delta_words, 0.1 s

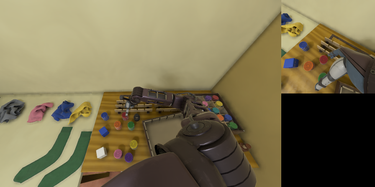R -96 569 308, -32 82 -47, -14 45 88, 81, tips 13 -11 103, 20 89 104, 5 90 105, -9 34 56, -18 33 51. Base. Camera 1586, 0 78 63, 100 0 0

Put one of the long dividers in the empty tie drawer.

R left 10 down 17 away 5 tipaway 4 tipright 5t500500500i500500500m500500500l501500500 B500500500
